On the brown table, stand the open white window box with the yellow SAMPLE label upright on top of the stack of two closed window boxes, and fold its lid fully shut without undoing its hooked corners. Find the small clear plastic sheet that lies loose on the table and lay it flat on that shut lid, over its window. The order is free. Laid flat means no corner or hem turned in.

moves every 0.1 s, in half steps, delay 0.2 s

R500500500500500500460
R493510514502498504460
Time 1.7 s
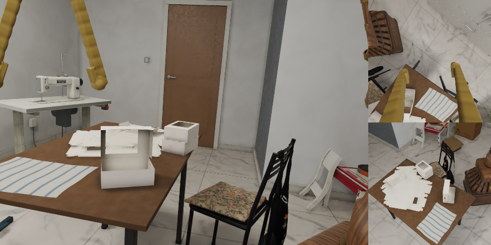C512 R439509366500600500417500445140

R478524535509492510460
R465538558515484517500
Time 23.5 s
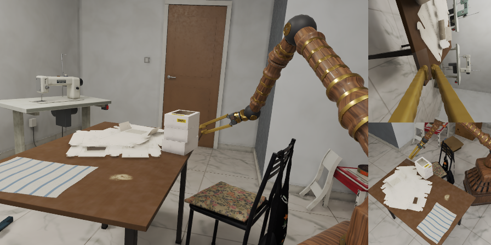C512 R534590655415543531460410515013

R518542495510486530500
R500548500509486528500
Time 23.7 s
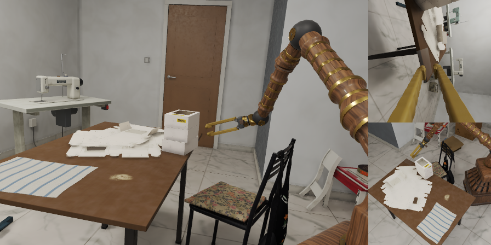C512 R543591653409531526471405510027

R494536500505490520500
hold
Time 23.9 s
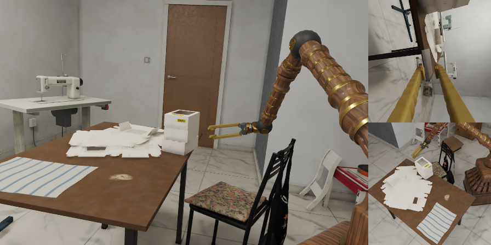C512 R545596653405520523480402505034

hold
hold
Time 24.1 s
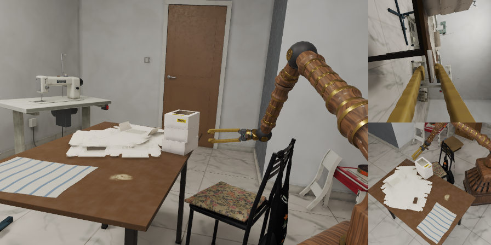C512 R544599653403515520485401503034

R480500503500502500494
R460500506500504500488
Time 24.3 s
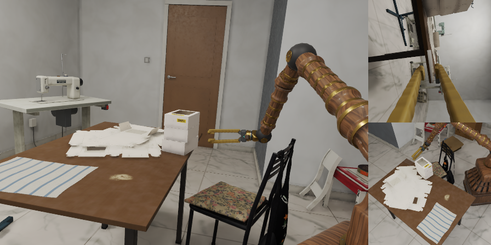C512 R544599653403514520486401503034

R454500506500506500500
R460498506500506500500
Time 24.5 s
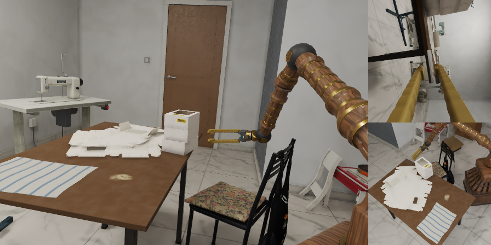C512 R541599654403514521486401503034

R476500503
hold
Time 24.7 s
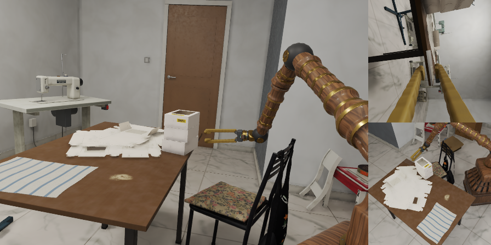C512 R536599654404514523487401504034

hold
R500498500500500500485
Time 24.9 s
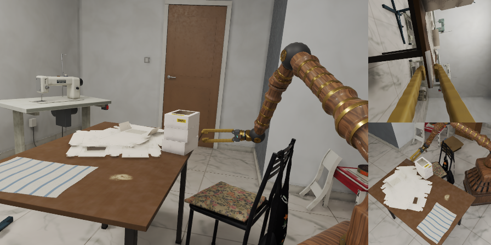C512 R534599655404514524486401504023

hold
hold
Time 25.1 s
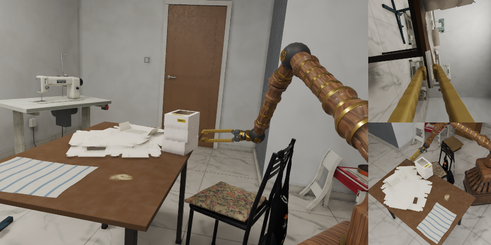C512 R534599655404514524486401504021

hold
hold
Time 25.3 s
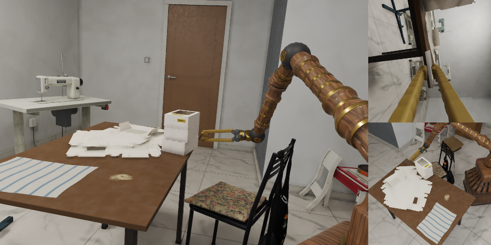C512 R534599655404514524486401504010

hold
R500468498500502498500
R498434498500504498500
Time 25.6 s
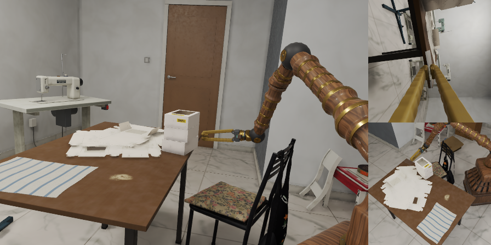C512 R534599655404514524486401504004

R496414494500504498500
R495406486500504498500
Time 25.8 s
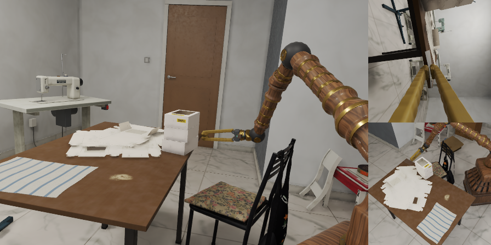C512 R534594655404514525486401504004

R491396478500504496500
R486392469500504496500
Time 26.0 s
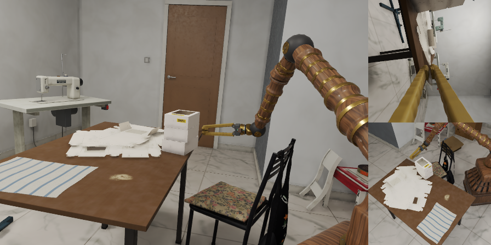C512 R534587654405515526486401504004

R484392465498504498500
R484392465
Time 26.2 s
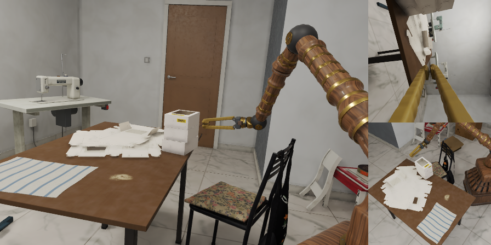C512 R533573651405516528484401504004

R484390463500502498500
R482392461500502498500
